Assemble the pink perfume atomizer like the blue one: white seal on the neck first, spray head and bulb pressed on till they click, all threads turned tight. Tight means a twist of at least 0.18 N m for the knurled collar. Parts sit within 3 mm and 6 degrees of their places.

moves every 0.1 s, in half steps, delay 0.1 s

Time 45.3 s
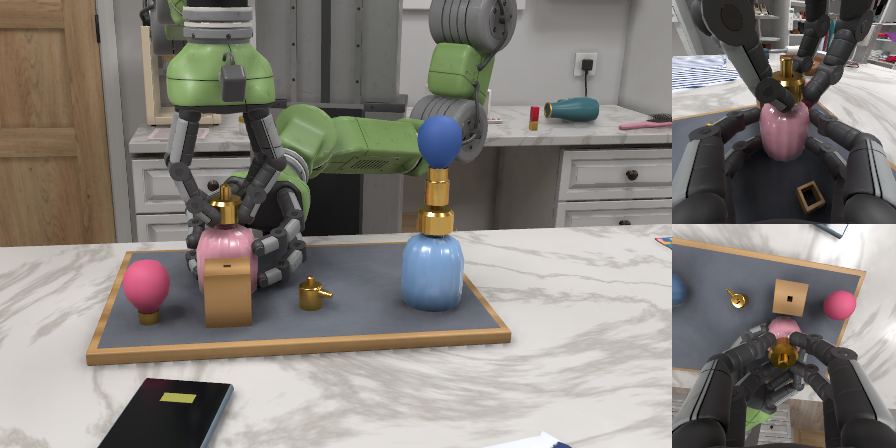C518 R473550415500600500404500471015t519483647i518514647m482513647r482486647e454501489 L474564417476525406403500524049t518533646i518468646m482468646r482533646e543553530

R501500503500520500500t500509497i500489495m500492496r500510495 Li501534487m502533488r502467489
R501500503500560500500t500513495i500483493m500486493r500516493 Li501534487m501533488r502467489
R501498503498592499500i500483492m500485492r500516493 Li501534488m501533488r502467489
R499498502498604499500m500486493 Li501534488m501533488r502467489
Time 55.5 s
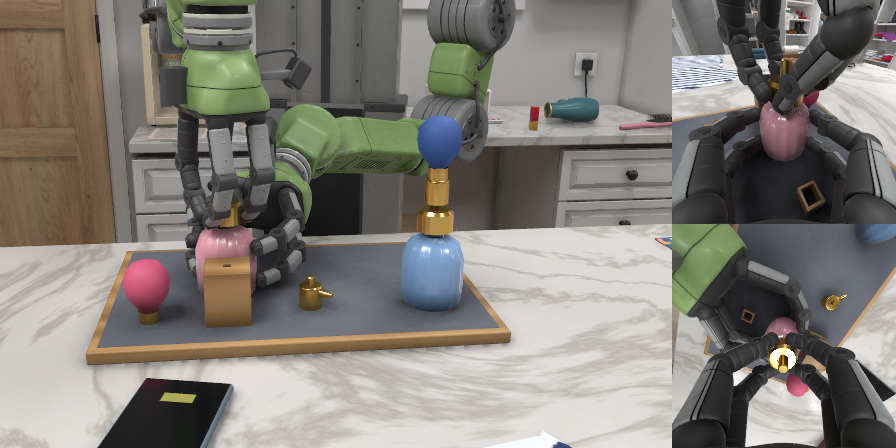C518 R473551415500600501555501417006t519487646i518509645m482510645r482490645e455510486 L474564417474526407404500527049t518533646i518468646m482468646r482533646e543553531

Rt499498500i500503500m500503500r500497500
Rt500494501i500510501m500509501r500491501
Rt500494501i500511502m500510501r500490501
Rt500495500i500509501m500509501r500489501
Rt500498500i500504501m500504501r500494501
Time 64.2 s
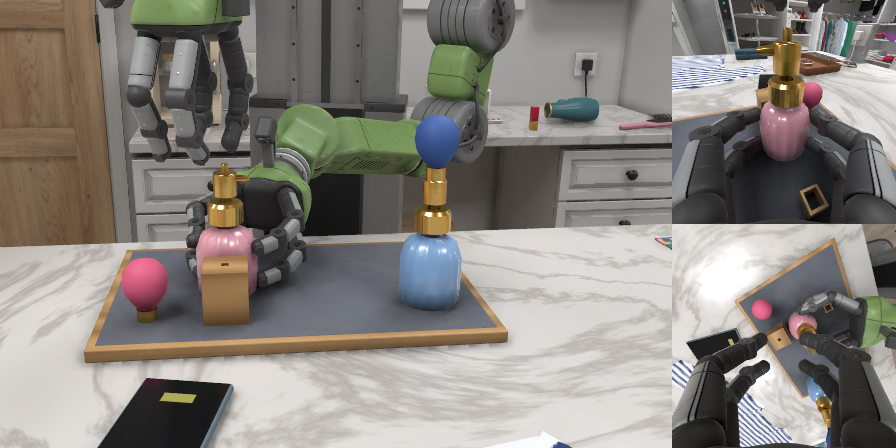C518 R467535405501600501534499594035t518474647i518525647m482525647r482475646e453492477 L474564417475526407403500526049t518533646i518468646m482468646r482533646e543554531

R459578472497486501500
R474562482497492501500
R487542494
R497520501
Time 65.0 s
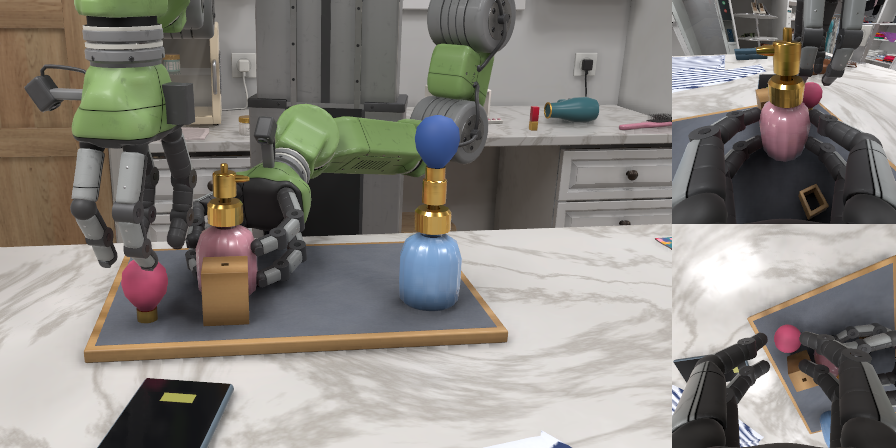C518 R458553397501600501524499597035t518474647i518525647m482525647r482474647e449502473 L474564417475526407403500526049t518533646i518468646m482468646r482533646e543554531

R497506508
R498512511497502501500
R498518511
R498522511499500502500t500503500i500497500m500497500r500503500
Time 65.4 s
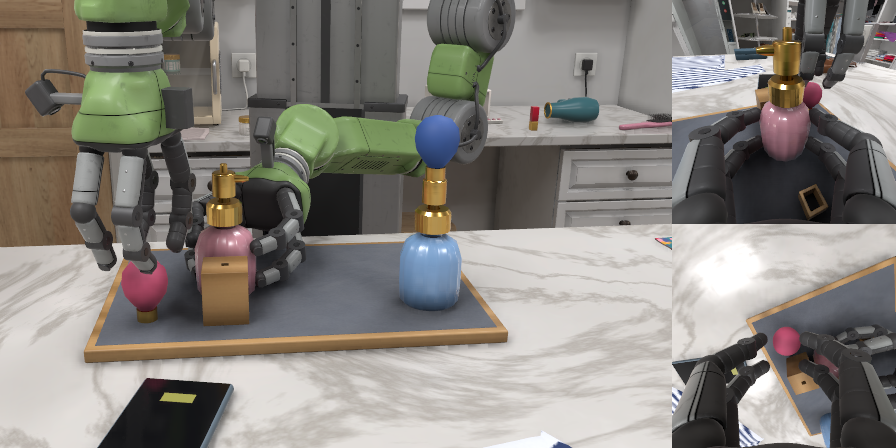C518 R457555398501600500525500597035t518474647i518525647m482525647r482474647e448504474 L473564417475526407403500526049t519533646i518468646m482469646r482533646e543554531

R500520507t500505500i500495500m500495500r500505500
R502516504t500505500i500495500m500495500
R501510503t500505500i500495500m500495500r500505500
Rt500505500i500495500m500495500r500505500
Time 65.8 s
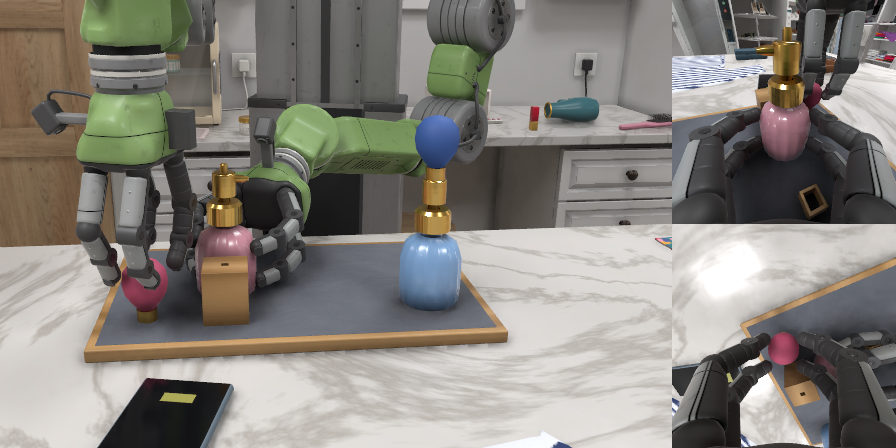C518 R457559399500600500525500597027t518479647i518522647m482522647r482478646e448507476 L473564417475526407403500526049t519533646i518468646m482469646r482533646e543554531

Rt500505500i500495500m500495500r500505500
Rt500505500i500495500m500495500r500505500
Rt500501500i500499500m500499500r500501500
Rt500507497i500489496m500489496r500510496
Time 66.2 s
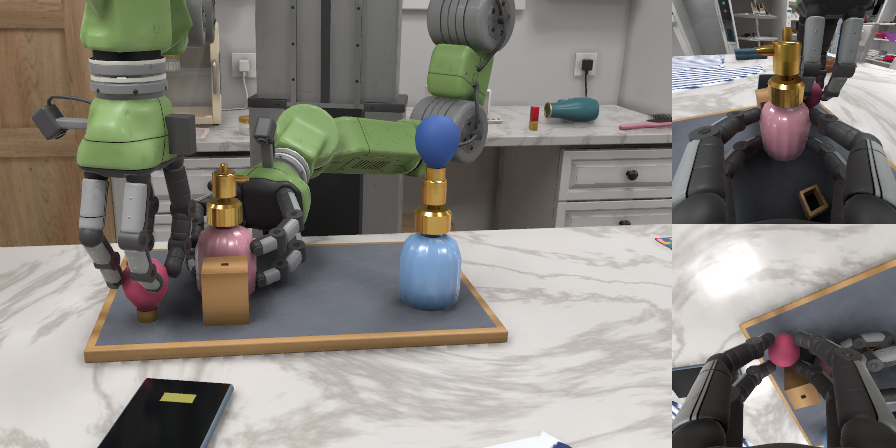C518 R457560399500600500525500597018t518483647i518518647m482518647r482483647e448507476 L473564417475526407403500526049t519533646i518468646m482469646r482533646e543554531

Rt500514494i500480491m500479491r500519492
Rt500519491i500473487m500473487r500526488
Ri500475488
Rm500475488
R501494503
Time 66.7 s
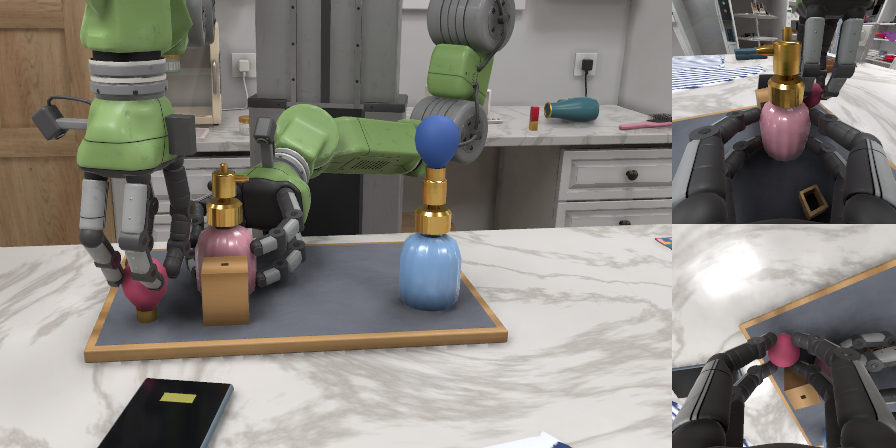C518 R457560399500600500525500597014t519486646i518516646m482515646r482484646e448507476 L473564417475526407403500526049t519533646i518468646m482469646r482533646e543554531

R501484503
R502470504
R509450511
R516430519
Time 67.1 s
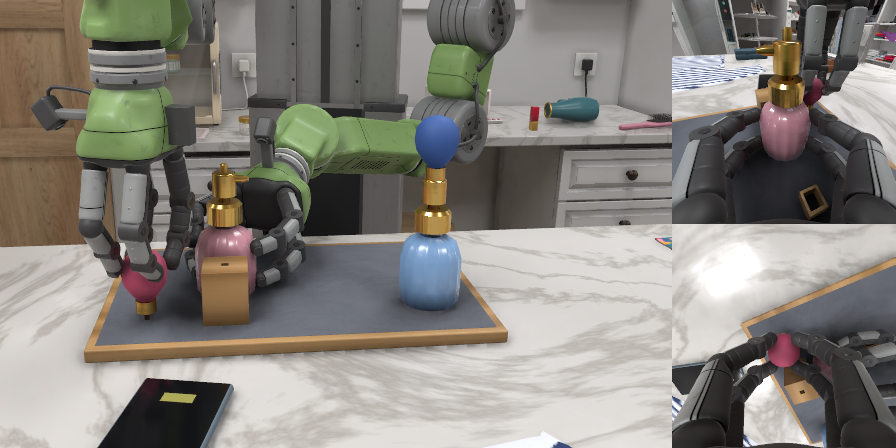C518 R457557399500600500525500597014t519486646i518516646m482515646r482484646e448506476 L473564417475526407403500526049t519533646i518468646m482469646r482533646e543554531

R525416527
R531406533
R534402535
R536404537
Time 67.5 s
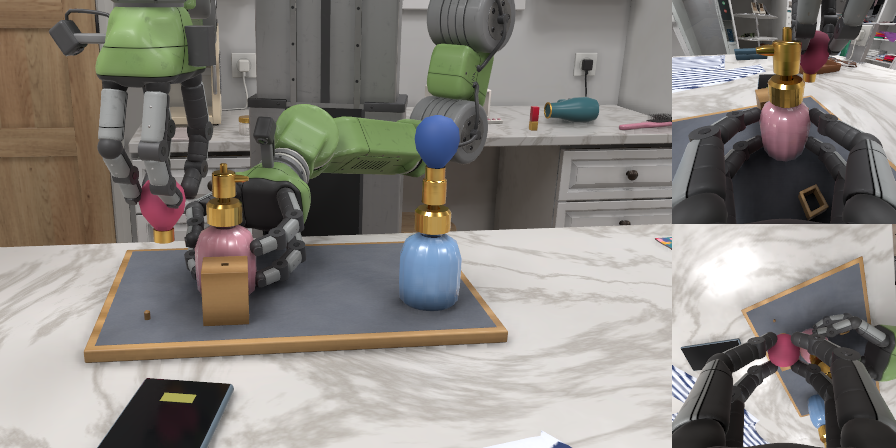C518 R462540404500600499525501597014t519486646i518516646m482515646r482484646e451497479 L473564417475526407403500526049t519533646i518468646m482469646r482533646e543554531

R541424543
R543452544
R534486535
R521510522
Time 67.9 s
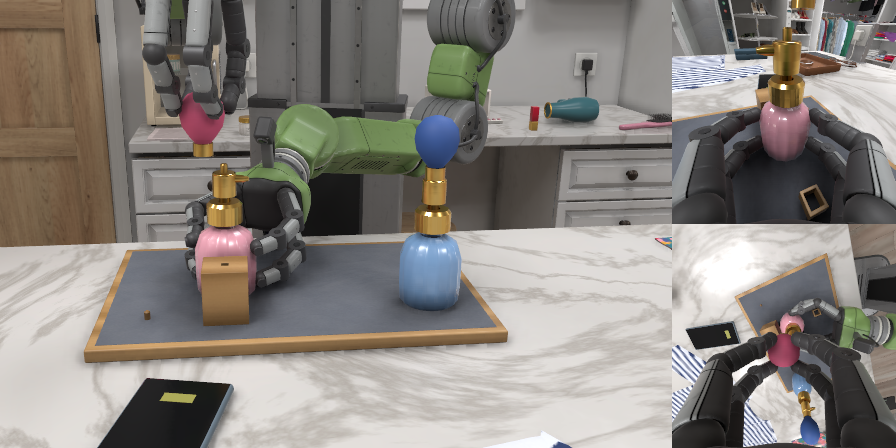C518 R470524412500600499525501597014t519486646i518516646m482515646r482484646e454487484 L474564417475526407403500526049t519533646i518468646m482469646r482533646e543554531

R509512511
hold
hold
hold
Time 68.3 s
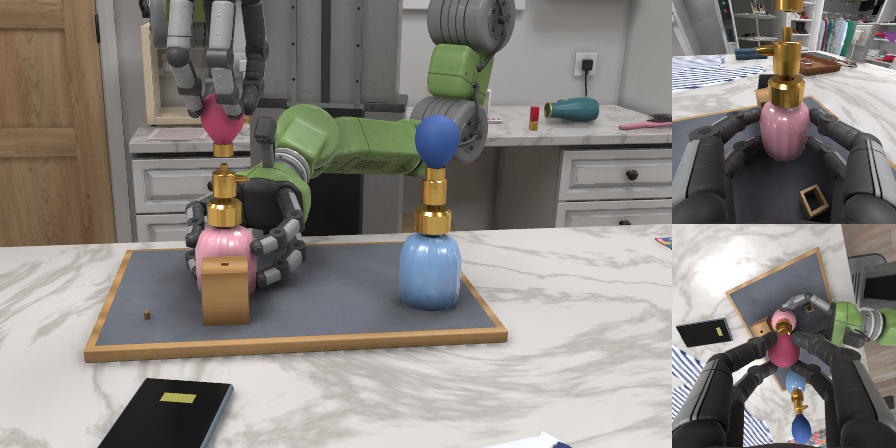C518 R473526415500600500525500597014t519486646i518516646m482515646r482484646e455489486 L474564417475526407403500526049t519533646i518468646m482469646r482533646e543554531

R499504502
R499510502
R499514502502500501500
R499516502t499516493i501475488m501475487r501525488
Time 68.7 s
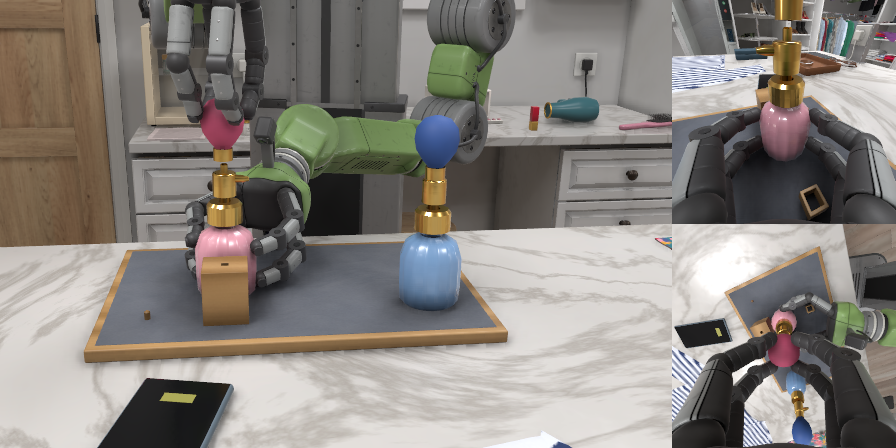C518 R473527415500600500525500597014t519486646i518516646m482515646r482484646e455490486 L474564417475526407403500526049t519533646i518468646m482469646r482533646e543554531

R498516503
R499516504
R499518504
R499526504500500500500
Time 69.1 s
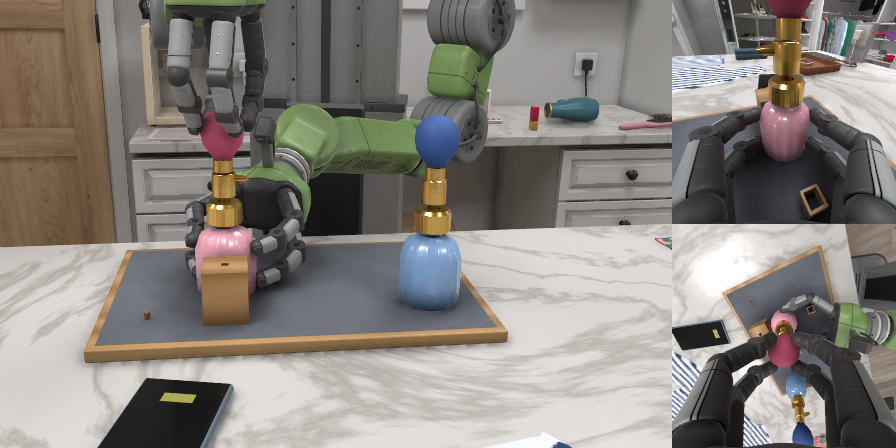C518 R473530415500600500525500597014t519486646i518516646m482515646r482484646e455492486 L474564417475526407403500526049t519533646i518468646m482469646r482533646e543554531

R498532503 Lt499478494i501533488m501532488r501466489
R498536503
R499536502
hold
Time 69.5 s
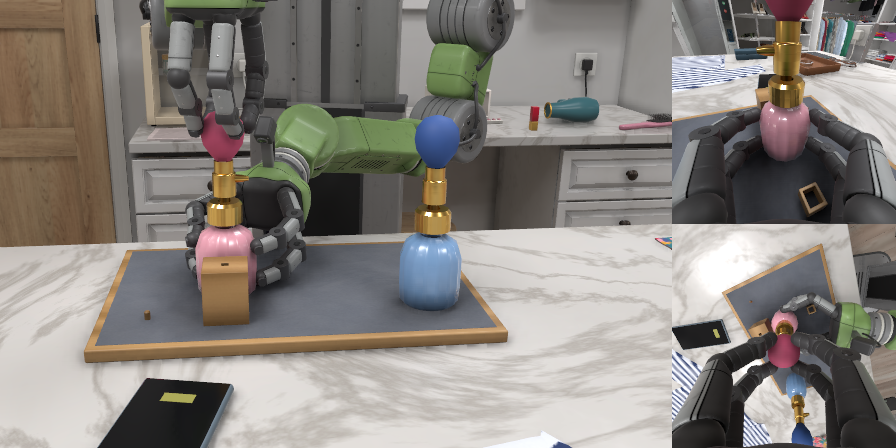C518 R473530415500600499525501597014t519486646i518515646m482515645r482484646e455493486 L474564417475526407403500526049t519533646i518468646m482469646r482533646e543554530

R497520501
R498508499
R498506499
hold
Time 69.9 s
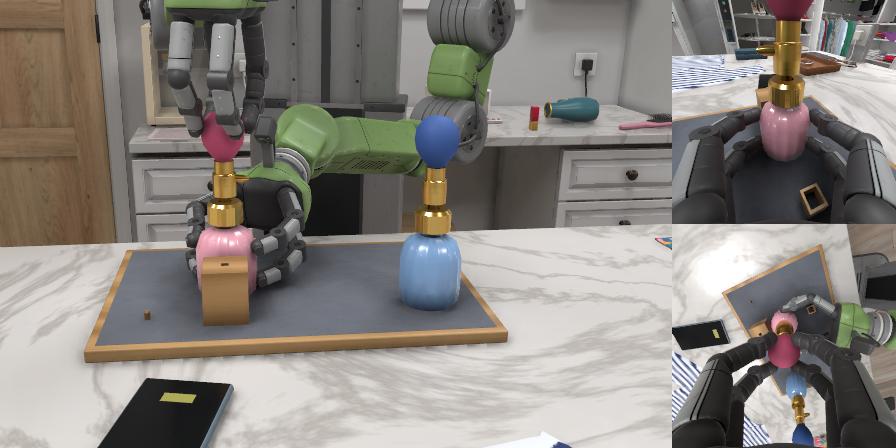C518 R473530415500600500525500597014t519486646i518516646m482515646r482485646e455493486 L474564417475526407403500526049t519533646i518468646m482469646r482533646e543554530

hold
hold
R499498502500500500500
R499498502
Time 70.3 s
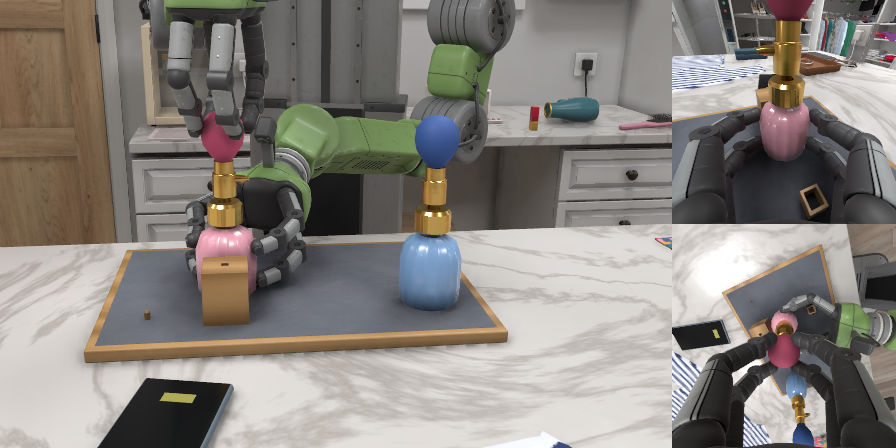C518 R473530415500600500525500597014t519486646i518516646m482515646r482485646e455492486 L474564417475526407403500526049t519533646i518468646m482469646r482533646e543554530

hold
hold
hold
Rt499512495i500482492m500482492r500517492 Lt500484497i501524493m501524493r501476494
Rt500503499i500494498m500495498r500505498 Lt500495499i500507499m500507499r500493499
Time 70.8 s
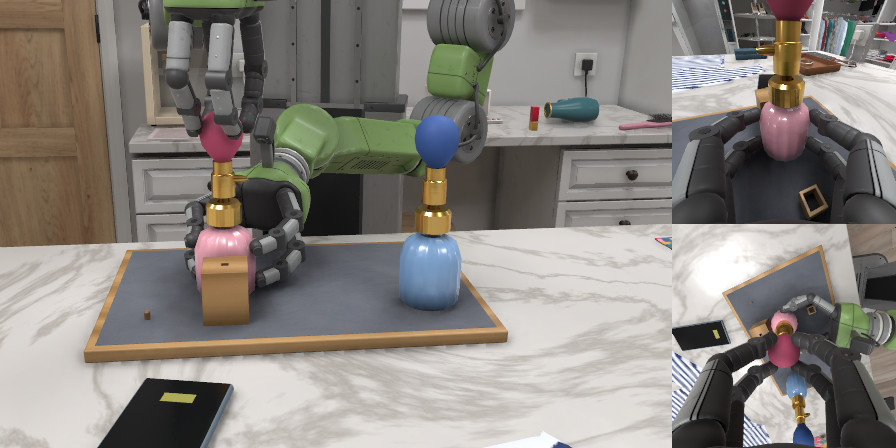C518 R473530415500600500525500597014t519486646i518516646m482515646r482485646e455492486 L473564417475526407403500526049t519533646i518468646m482469646r482533646e543554530

Rt500499500i500501500m500501500r500499500 Lt500501500i500499500m500499500r500501500
Rt500499500i500501500m500501500r500499500 Lt500501500i500499500m500499500r500501500
Rt500498500i500502500m500502500r500498500 Lt500501500i500499500m500498500r500501500
Rt500498500i500502500m500502500r500498500 L499500502t500502500i500498500m500498500r500502500
Rt499493500i500507500m500507500r500494500 Lt500506500i500493500m500493500r500506500
Rt499491500i500508500m500508500r500492500 Lt500509500i500490500m500490500r500509500
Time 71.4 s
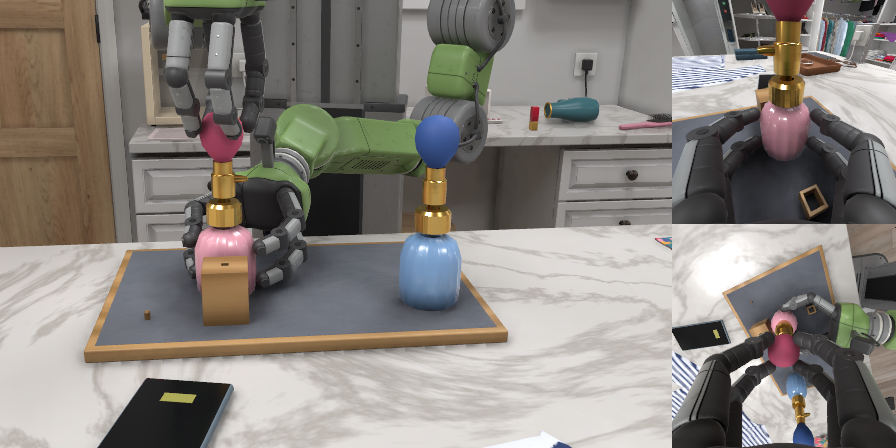C518 R473530415500600500525500597020t520482646i518519646m482518646r482481646e455492486 L473564417475525407403500526056t519537647i518465646m482465646r482536647e543554530

Rt499492500i500506500m500506500 Lt500506500i500492500m500492500r500507500
Rt500497500r500497500
L499498504
R498490503t500501500 L503494514
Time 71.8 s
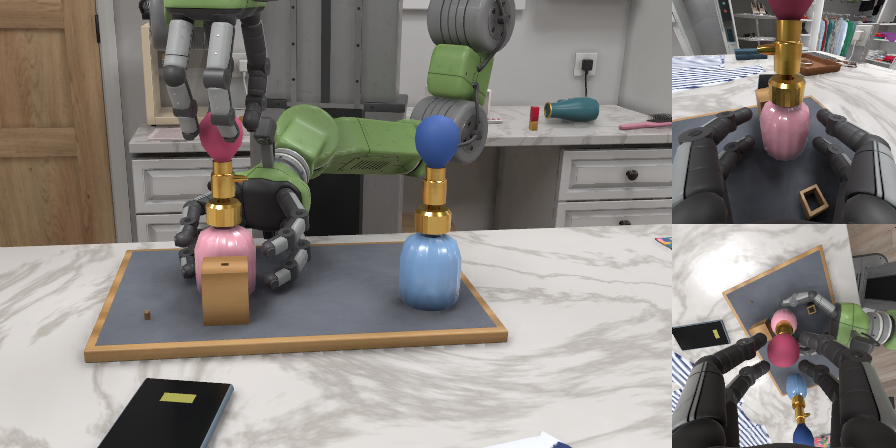C518 R473530415500600500525500597035t519474646i518525646m482525646r482475646e455492486 L474564417475525407403500526071t519544647i518457646m482457646r482544647e543554530

R492480504 L505490525
R476464500 L508488537500498500500
R455458495m500500501r500500501 L509486547t500503500i500497500m500496500r500503500
R430468493e471478490 L511482554t500507500i500493500m500493500r500507500
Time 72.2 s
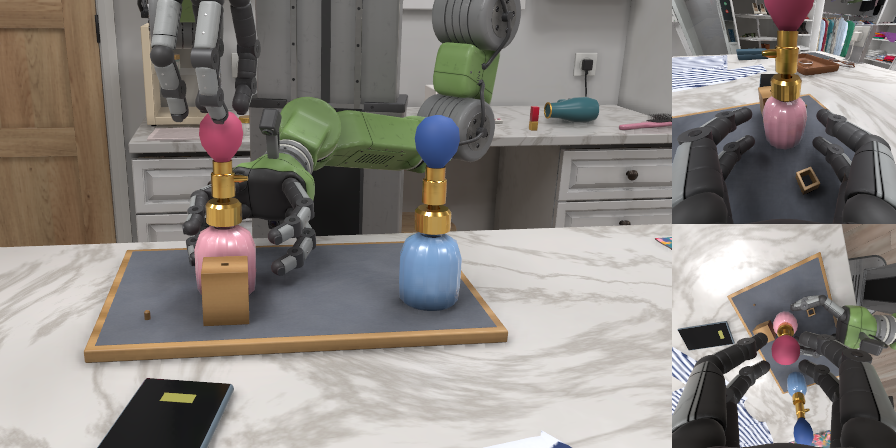C518 R469525414500600500525500597035t519475646i518525646m482525646r482475646e454489486 L475562423476526406403499525071t519544647i518456646m482457646r482544647e546553533

R415484490e465494488 L514480561r500506500
R413502489e464506490 L517478567
R422508490e467510492 L516478569
R445508496e476508493 L511482554
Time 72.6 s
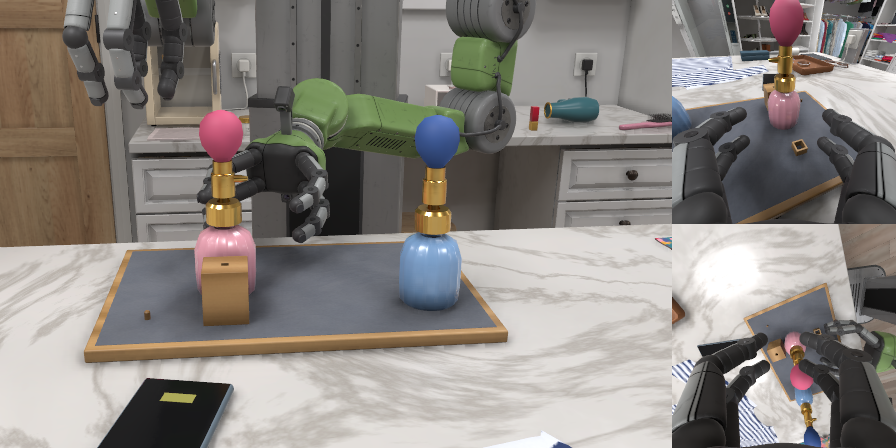C518 R452523412500600500525500597035t519475646i518525646m482525647r482475647e447487484 L478558436476526406403500525084t519551647i518450646m482450646r482550647e555551538

R468504497e485504497 L508488535
R487502501e494502498 L504494515
Re498502499 L501498506
R501500503
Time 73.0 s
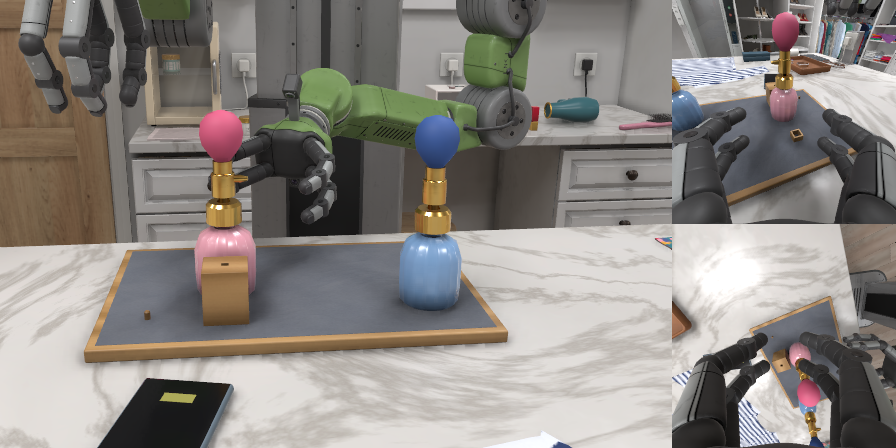C518 R446524411500600500525500597035t519475646i518525646m482525647r482475647e443488483 L480556442476526406403500525085t519551647i518450646m482450646r482550647e561549539

hold
hold
hold
hold
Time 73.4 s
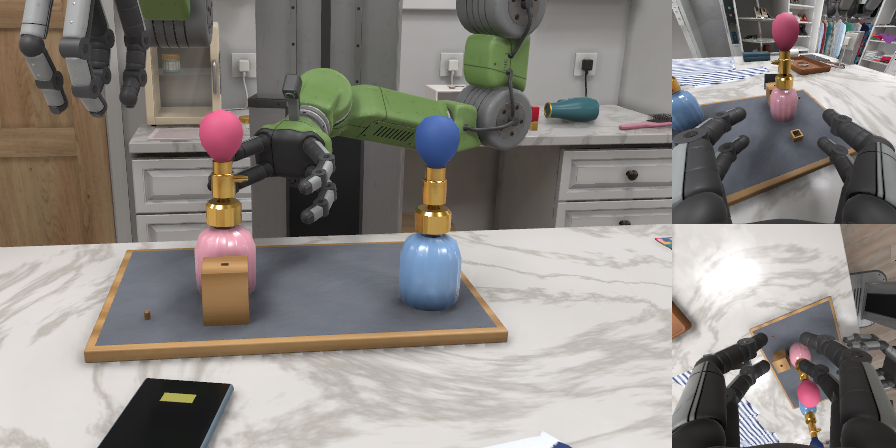C518 R446524411500600500525500597035t519475646i518525646m482525647r482475647e443488483 L480556442476526406403500525085t519551647i518450646m482450646r482550647e561549539

hold
hold
hold
hold
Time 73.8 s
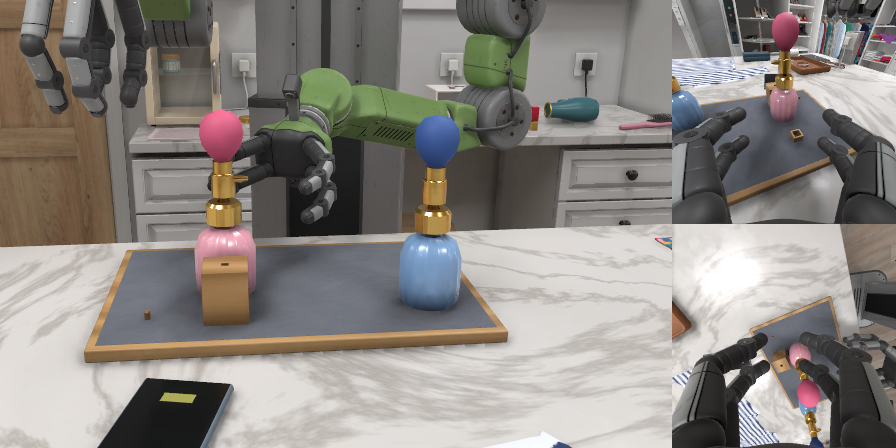C518 R446524411500600500525500597035t519475646i518525646m482525647r482475647e443488483 L480556442476526406403500525085t519551647i518450646m482450646r482550647e561549539

done
